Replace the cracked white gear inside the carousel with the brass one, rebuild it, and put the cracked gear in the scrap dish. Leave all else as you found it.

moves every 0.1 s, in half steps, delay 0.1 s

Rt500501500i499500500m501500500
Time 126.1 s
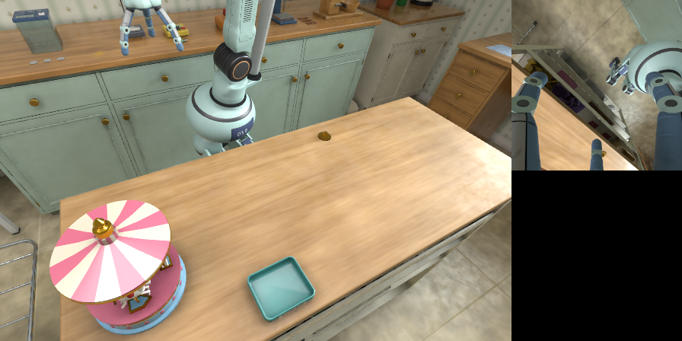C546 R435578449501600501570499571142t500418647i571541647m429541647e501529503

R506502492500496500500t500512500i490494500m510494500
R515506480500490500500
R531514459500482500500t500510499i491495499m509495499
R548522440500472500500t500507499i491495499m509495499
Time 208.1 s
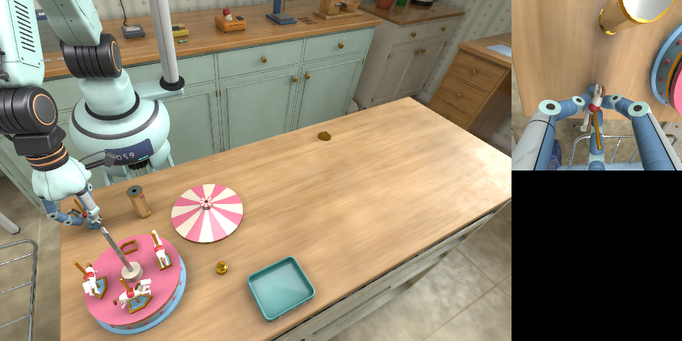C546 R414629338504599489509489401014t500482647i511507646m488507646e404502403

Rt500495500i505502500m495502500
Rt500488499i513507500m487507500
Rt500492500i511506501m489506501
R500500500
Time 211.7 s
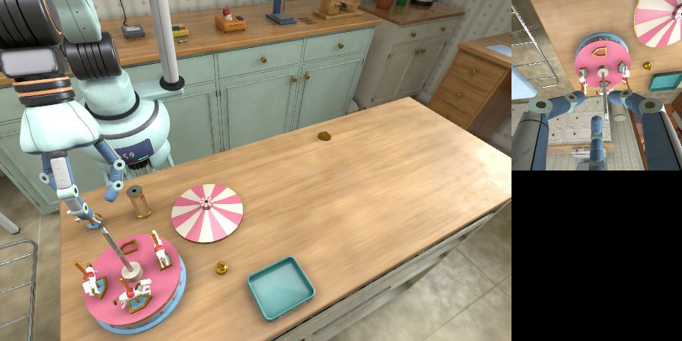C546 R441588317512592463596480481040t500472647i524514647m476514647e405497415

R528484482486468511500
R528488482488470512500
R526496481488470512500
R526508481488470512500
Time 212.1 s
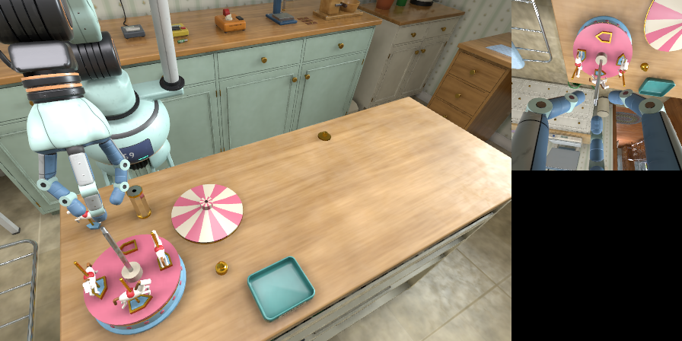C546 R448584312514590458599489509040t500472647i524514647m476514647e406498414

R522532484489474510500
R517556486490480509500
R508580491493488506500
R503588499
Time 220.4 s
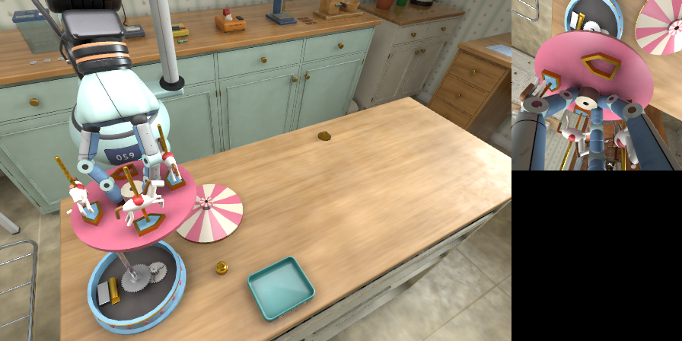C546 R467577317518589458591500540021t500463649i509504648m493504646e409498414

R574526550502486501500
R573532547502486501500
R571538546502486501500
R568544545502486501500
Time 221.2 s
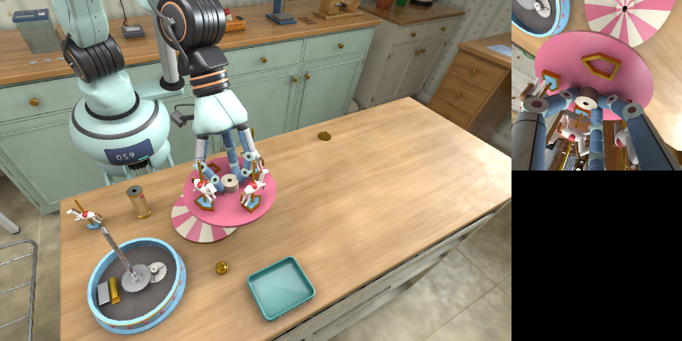C546 R498594337525590464581501559021t500463649i509504648m493504646e420502411

R558562536502488501500
R555564535501490498500
R553566534501490498500
R552568536500488500500
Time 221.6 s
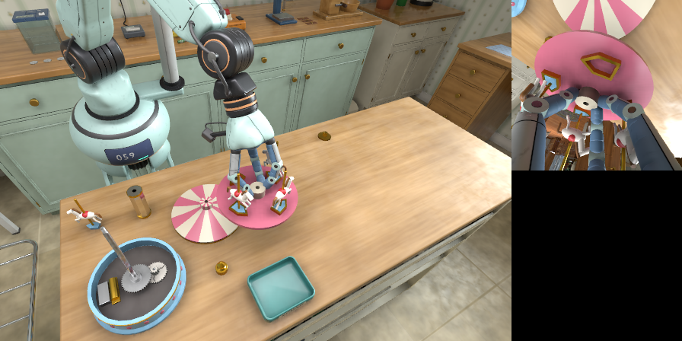C546 R511608345527590467576501565021t500463649i509504648m493504646e429507408

R554568537500488500500
R553566534500490500500
R549562532502490501500
R540554528501492498500
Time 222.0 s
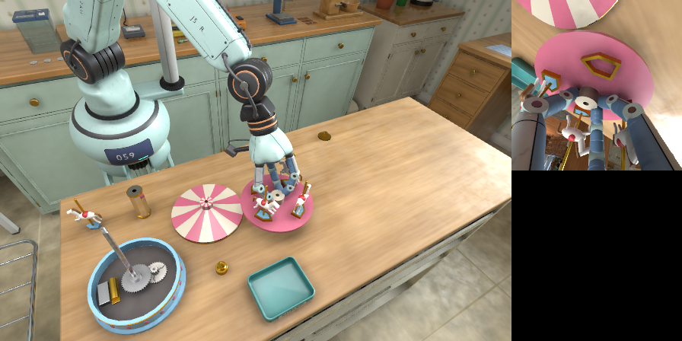C546 R522623352529591469571501571021t500463649i509504648m493504646e440514405

R531544520501494498500
R517532512500496500500
R507526505
R501518503
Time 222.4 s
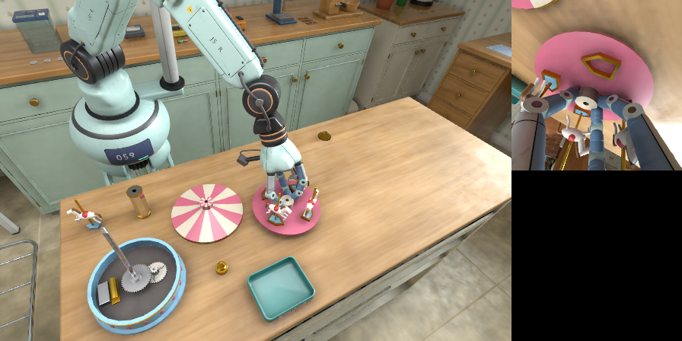C546 R528632356530591471568501574021t500463649i509504648m493504646e447520404

R500514500
R500506500
R500502500
hold
hold
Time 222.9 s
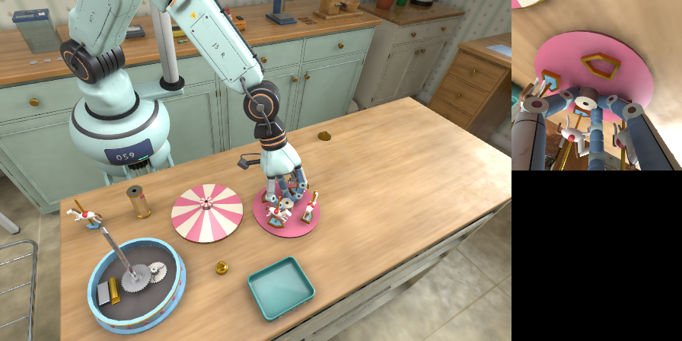C546 R528635356530591471568501574020t500463649i509504648m493504646e449522403

Rt500493500i503502500m497502500
Rt500492500
Rt500492500
Rt500492500i503502501m497502500
Ri504502501m497502500
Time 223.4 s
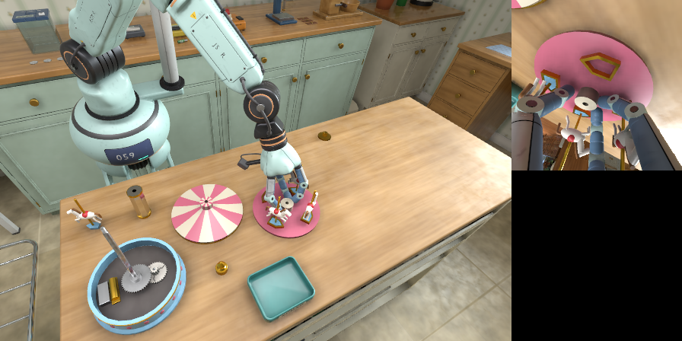C546 R528635356530591471568501574029t500455649i510505647m490506646e449522403

Rt500497500i505502502m497502500
Rt500500499i507502502
hold
Rt500501500m499500500
Ri506501502
Ri504500502
Ri503500502
Ri502499501
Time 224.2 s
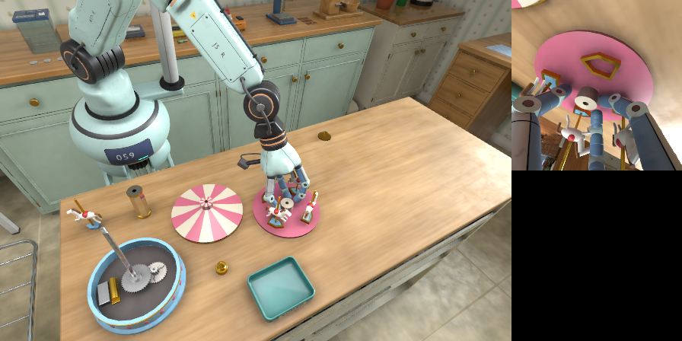C546 R528635356530591471568501574035t500452649i511505647m487508646e449522403

R500492500i502500501
R500476500
R500446500t500501499i501502500
R500422500t500502499m500500501
R500408500t500502499
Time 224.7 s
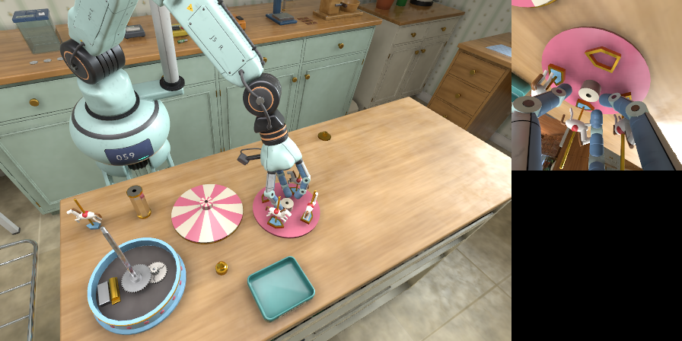C546 R528629357530591471568501574035t500452648i513505648m487508646e446519404

R501404498t500501499i501501499
R500424500t500501499
R500450500i500501499
R500478500
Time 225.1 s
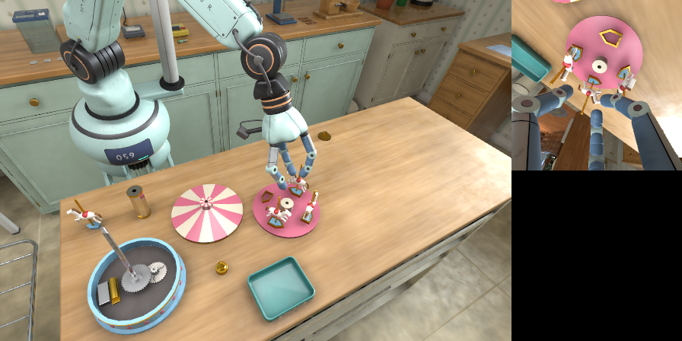C546 R528610356530591471568501574035t500454647i513507647m487508647e440512408

hold
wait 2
Rt500505501i503502500m497502500
hold
Rt500509499
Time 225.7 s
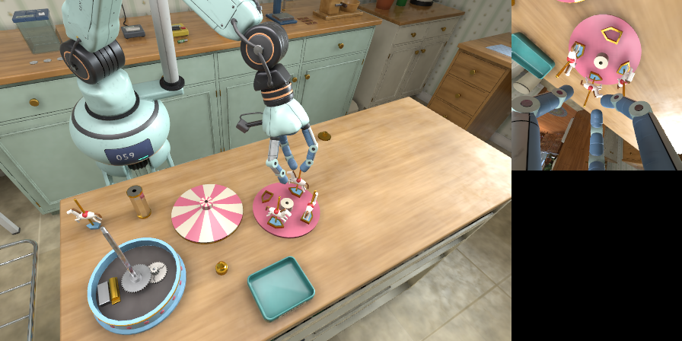C546 R528607357530591471568501574034t500456647i513508646m486508647e439511409

Rt500512497i503502499m497502499
Rt500512497
Rt500512496i503502499m497502499
Rt500511495i504502500m496502500
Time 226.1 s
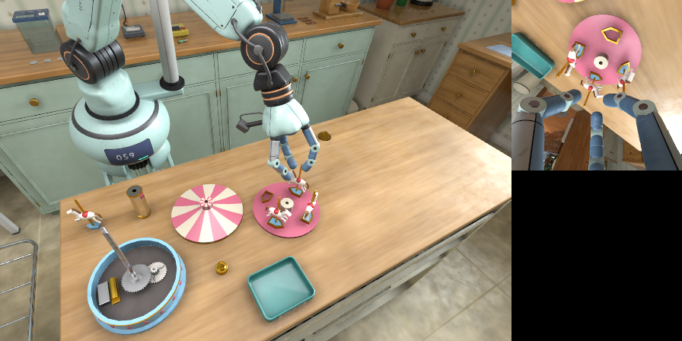C546 R528607357530591471568501574031t500469645i517510646m483510646e439511409

Rt500511496i505502501m496502501
Rt500511495i505503501m495503501
Rt500509496i505503501m495503501
Rt500508496i505503501
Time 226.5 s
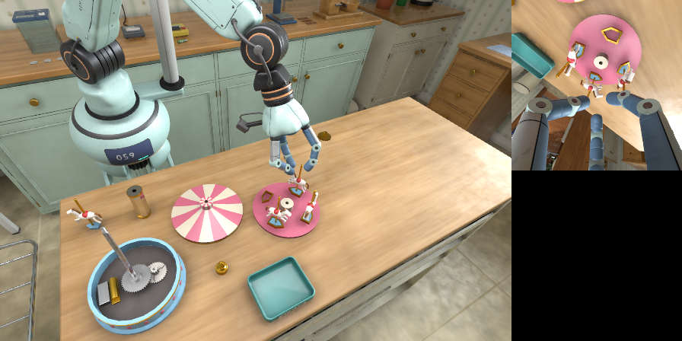C546 R528607356530591471568501574029t500483640i521512646m479512646e439511409

Rt500507497i505503501m496502501
R498500499501502498500t500507497i505503500m496502500
R493502495503508499500t500506497i504503500m496502500
R485502489505516498500t500506498i504503500m496502500
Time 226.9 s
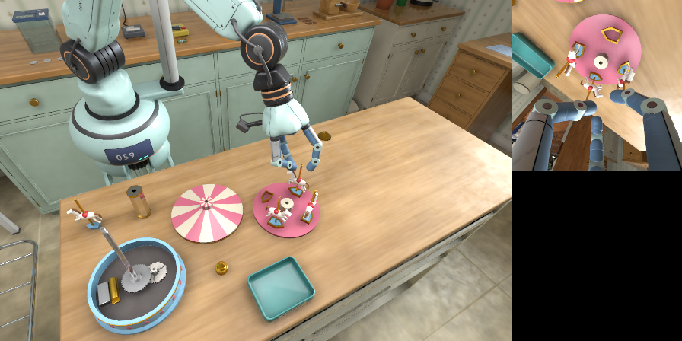C546 R528607356531591471568500573030t500492635i527516647m474515647e439511409

R476504485508526497500t500506498i505503500m496503500
R469506482508534497500t500506498i505503500m496503500
R468506479508536497500t500506497i505502500m496503500
R468506479508536497500t500506497i505502500m495503500
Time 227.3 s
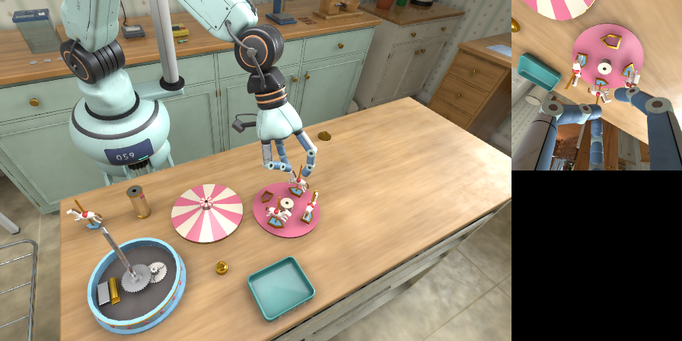C546 R523608353527592470580496560033t500500632i532519647m469518647e437511408

R469506480508534497500t500506496i505503500m495502500
R468506479506536496500t500508492i505503500m495502500
R468506479506536496500t500507495i504503500m495502500
R467506481506536496500t500507495m496503500
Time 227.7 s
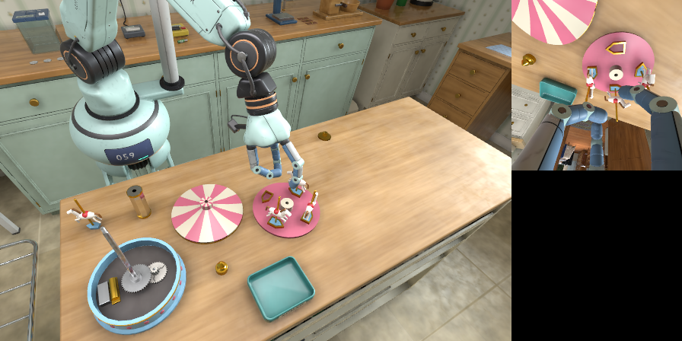C546 R516609349521593469593490536046t500508627i538522647m464521647e436510407

R469506480504536495500t500507494
R469506480504536495500t500507494i501500500
R468506479504536495500t500506494
R466506478504536495500t500506494
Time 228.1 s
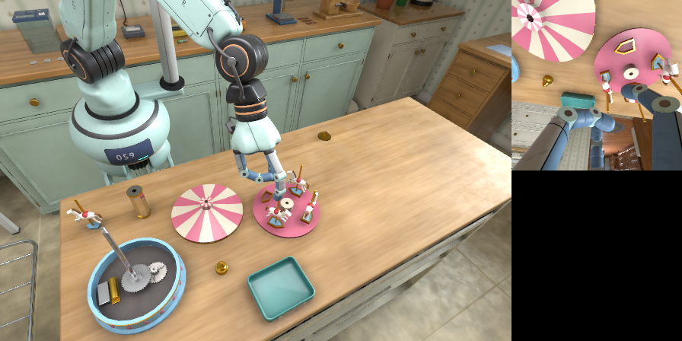C546 R509611345516593467599486509057t500517620i540523647m460523647e434510406

R468506479503536497500t500506493
R469506482502536496500t500506493
R469506482502536495500t500505494
R468504479502536495500
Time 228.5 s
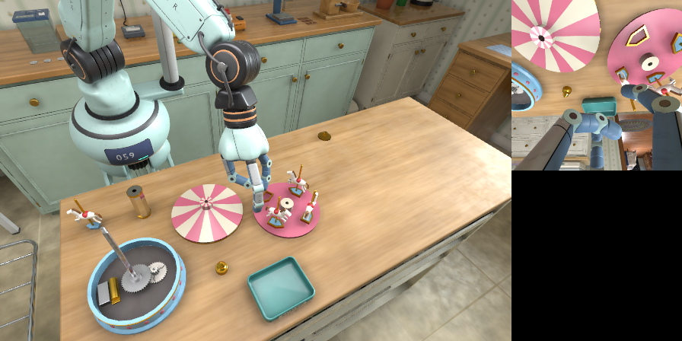C546 R501612340510594466597483481062t500525612i540523647m460523647e433510405

R468506479500536496500t500500499
R469506480500536496500
R469506480501536494500
R469506480499536493500t500499500
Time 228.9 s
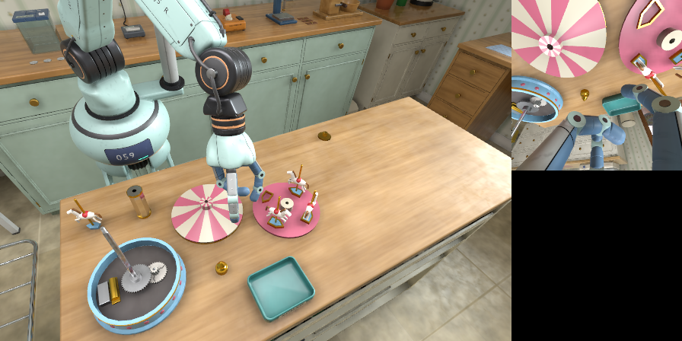C546 R494613336504593465587479455064t500527609i540523647m460523647e432510403

R468506479498536495500t500500499
R468506479498536495500
R468506479498536495500t500500498
R467506481498536495500t500500498
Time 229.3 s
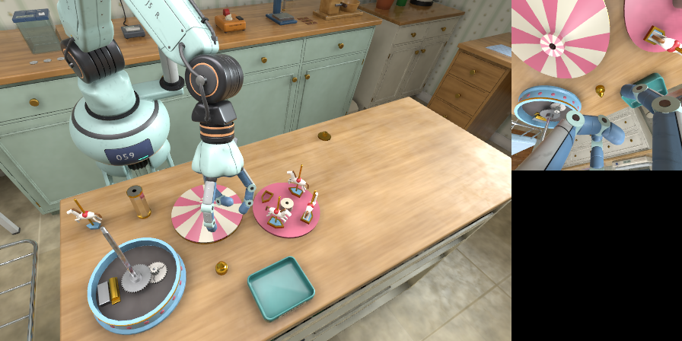C546 R487614331499593463571475434063t500526608i540523647m460523647e431510402

R469506482496534494500t500501498
R469506480496534494500t500501498
R468506479496536494500t500501498
R468506479494536493500t500500498
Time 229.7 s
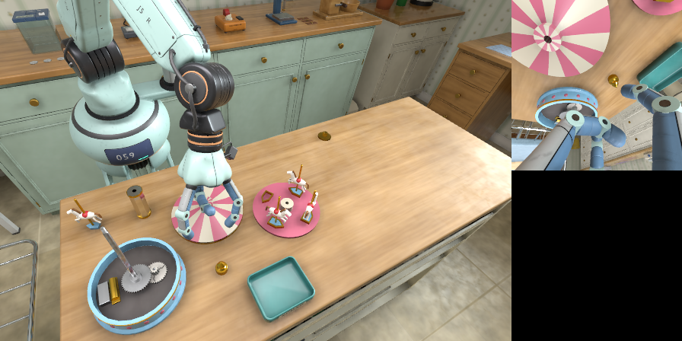C546 R480616327493592462549470418064t500527606i540523647m460523647e430511400

R469506482494536493500t500500498
R467506481494536493500t500500498
R468506479494534493500t500501497
R469508480492534492500
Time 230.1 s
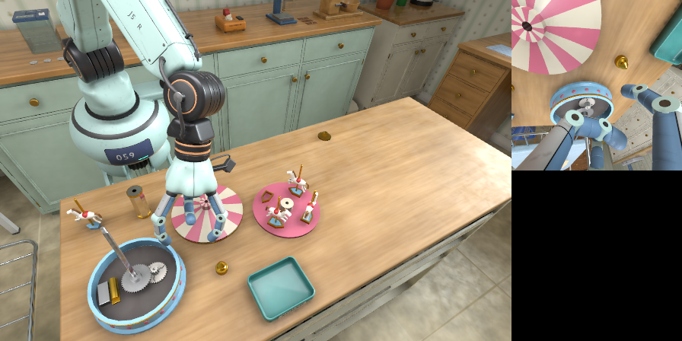C546 R472617323487591461524465409064t500527603i540523647m460523647e429512398

R469506480492536494500t500501500
R469506480492534494500
R468506479492534492500
R468506479491534492500
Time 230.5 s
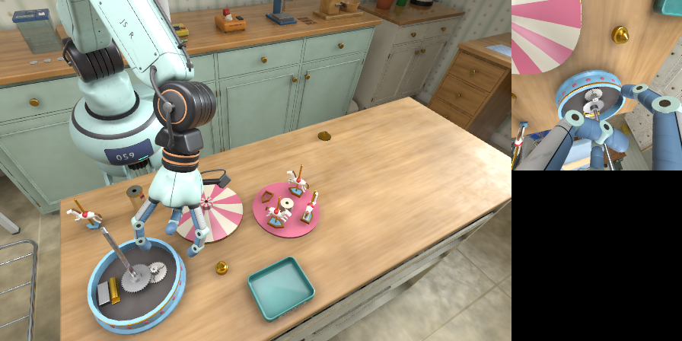C546 R466618318482590460498459409065t500528602i540523647m460523647e428513396

R468506479490534493500
R469508482490534493500
R469510480488534493500
R469512480490532493500
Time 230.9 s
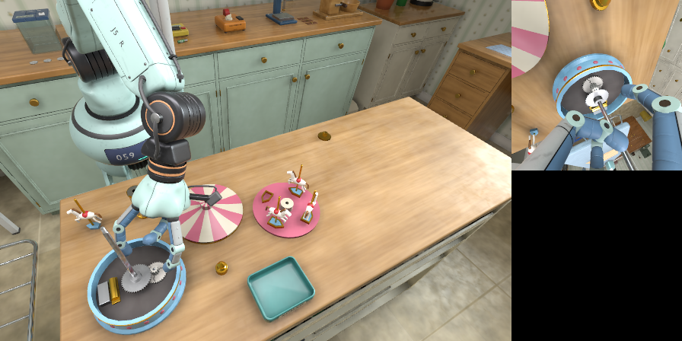C546 R458620314476588459472454416065t500529602i540523647m460523647e428514394

R474514484492526494500
R482516490493518495500
R493510497
R498504499498502499500
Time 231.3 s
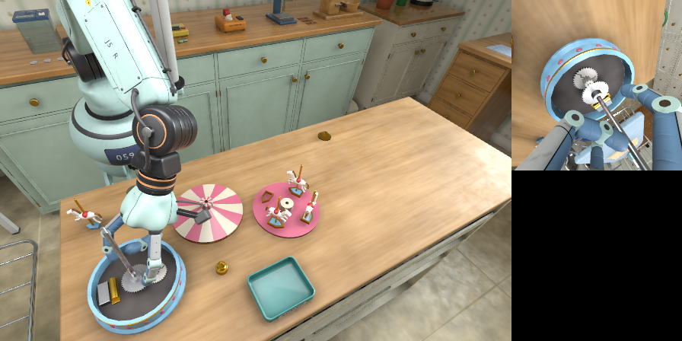C546 R453623310472587458454450427065t500529602i540523647m460523647e428516391

hold
hold
R500512500
R500524500
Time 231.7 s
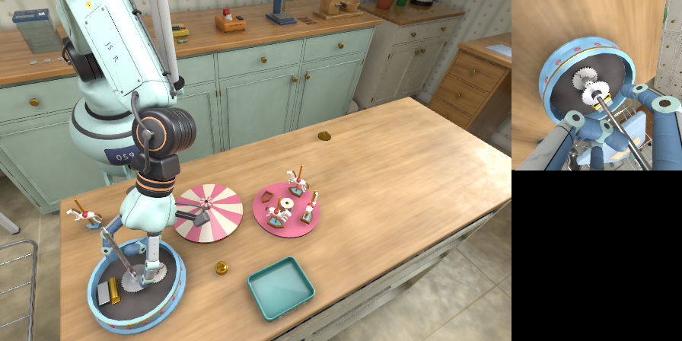C546 R452623310472586458453450428065t500529602i540523647m460523647e428516391

R500538500
R500542500
R500536500
R500522500
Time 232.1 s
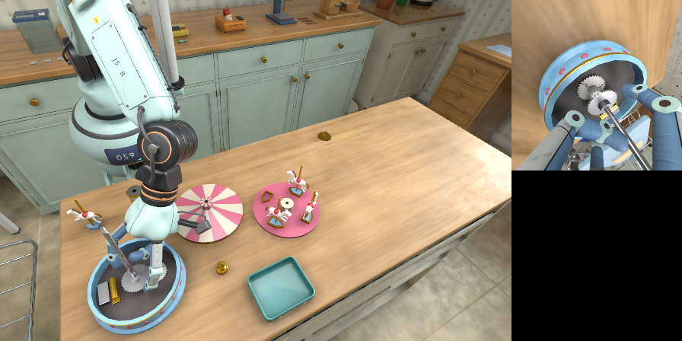C546 R452631310472586458453450427065t500528602i540523647m460523647e430519388

hold
R500502500
hold
hold
Ri493496500m507496500
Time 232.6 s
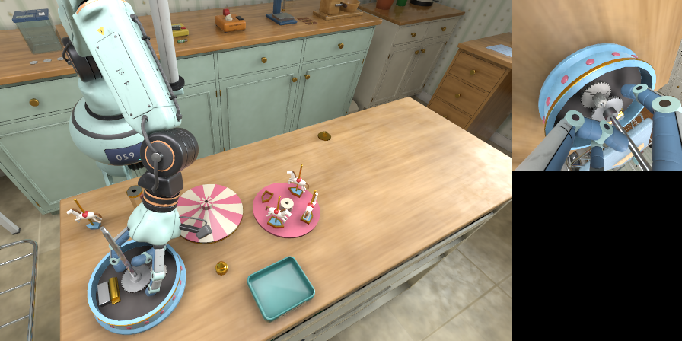C546 R452634310472586458453450428065t500529602i540523647m460523647e430520387

Ri497498502m503498502
Ri497498502m503498502
Ri497498502m503498502
Ri496498501m504497501
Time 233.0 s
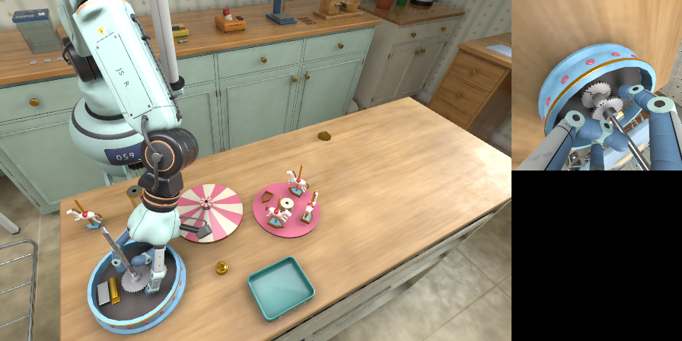C546 R452634310472586458453450428060t500529602i537521649m464521649e430520387

Ri495497500m505497500
Ri494497500m506496500
Ri494497500m506497500
Ri494497500
Ri494497500m506497499
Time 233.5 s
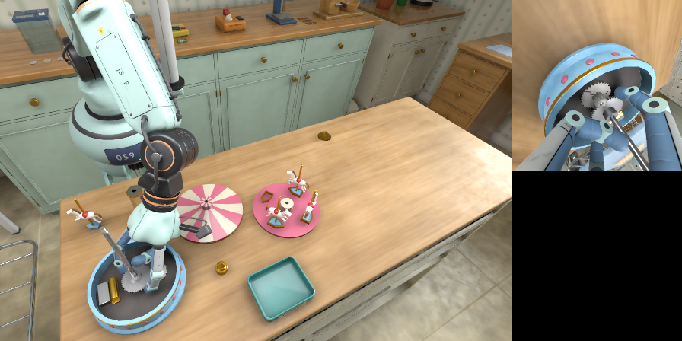C546 R452633310472586458453450428053t500528602i532518650m467518650e430520387

Ri493498499
hold
R500500500i494498499m506498499
R500492500
R500478500
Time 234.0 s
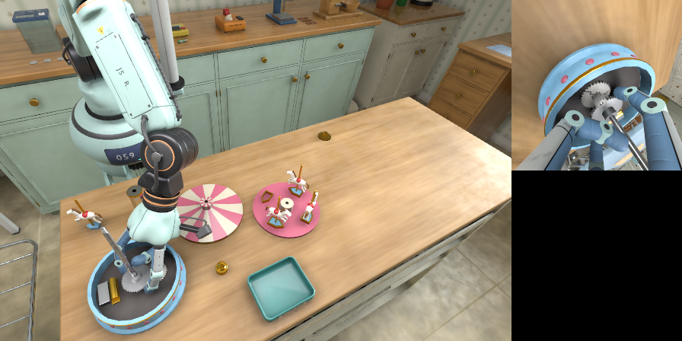C546 R452633310472586458453449428052t500529602i532518650m467518650e430520387

R500456500
R502438501
R502426501
R499418502
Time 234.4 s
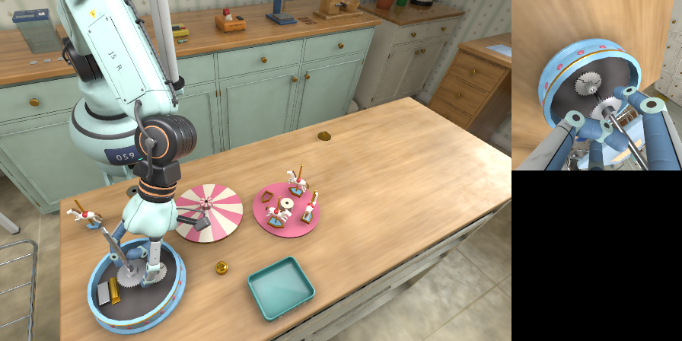C546 R452625310472586458453450427051t500529602i531517650m467517650e428516391

R499418502
R500418500502502501500
R501420498
R500420500500500500500
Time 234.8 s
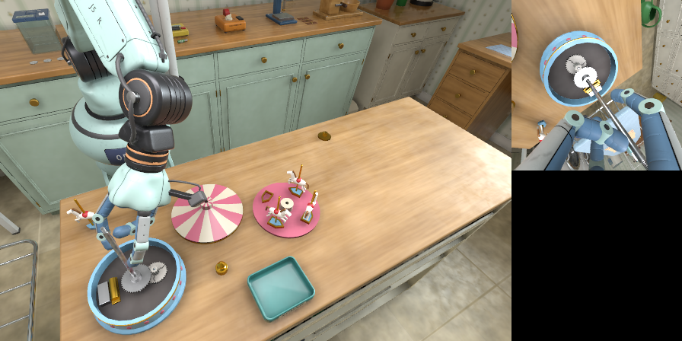C546 R452607310472587458453450427045t500529602i527516649m473516649e423510397

R500418500
R499424502
R500440500
R500460500
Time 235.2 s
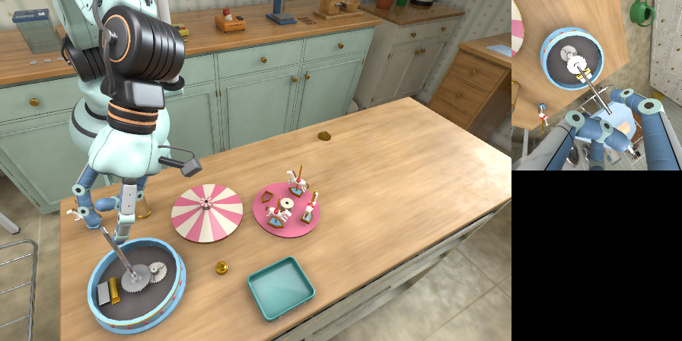C546 R452590310473587458453450427044t500529602i526516649m473516649e420506402

R501480498
hold
hold
hold
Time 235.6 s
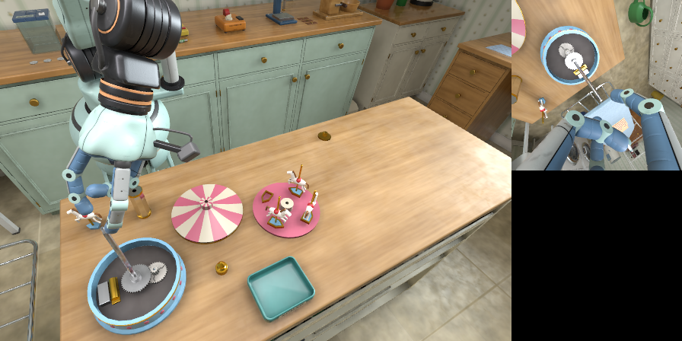C546 R452584310472587458453450427044t500528602i526516649m473516649e419505403

Ri504502499m496502499
hold
hold
Ri504502499m496502499
Ri504502499m496502499
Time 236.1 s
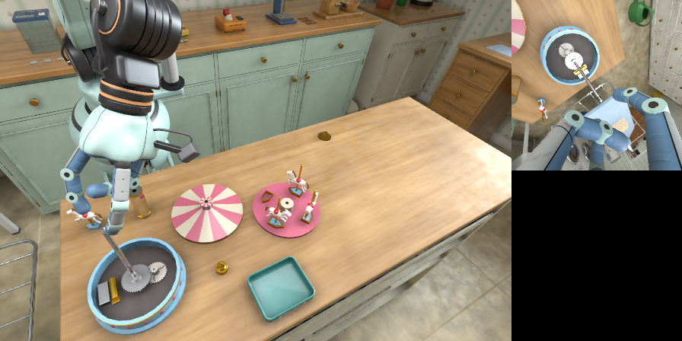C546 R452584310472587458453450427050t500529602i530518648m469518648e419505403

Ri504502499m496502499
Ri505503499m495503499
Ri506503500m494503500
Ri506503500m494503500
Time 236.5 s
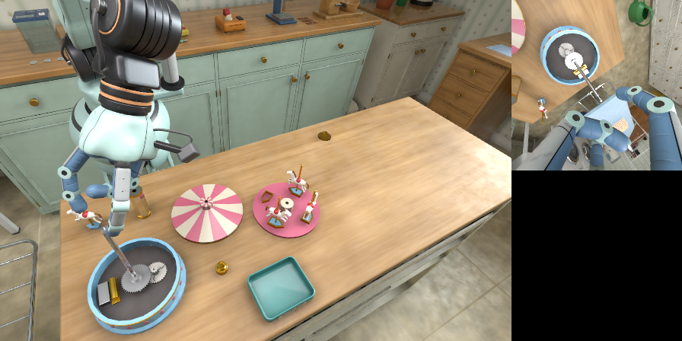C546 R452584310472587458453450427057t500529602i535520647m464520647e419505403

Ri505503500
hold
hold
R500514500
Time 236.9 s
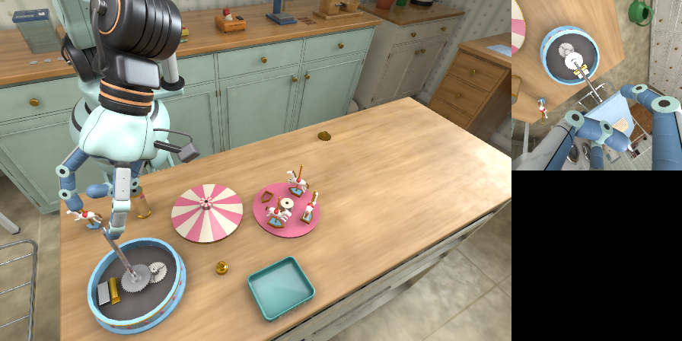C546 R452584310472587458453450427065t500528602i540523647m460523647e419505403

R498534499
R498562499
R500584500
R500596500
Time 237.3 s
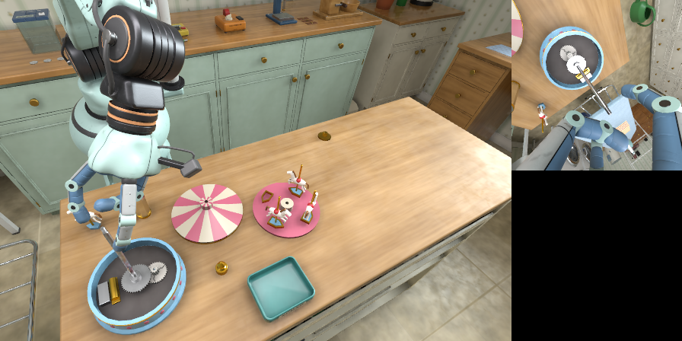C546 R452594310472587458453450427065t500529602i540523647m460523647e420506401

R500600500
R500600500
R500590500
R499568502
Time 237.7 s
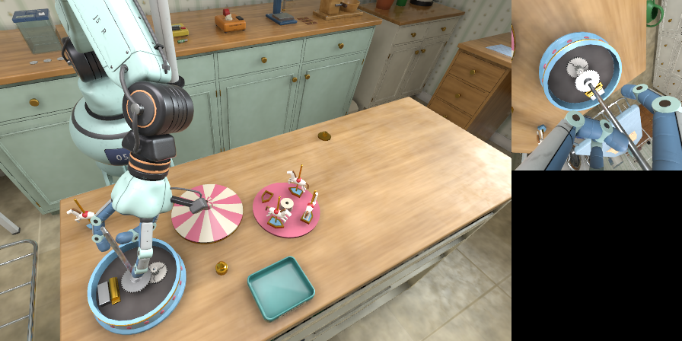C546 R452615310472587459453450428065t500528602i540524647m460523647e425512395

R499542502
R500520500
hold
R500500500
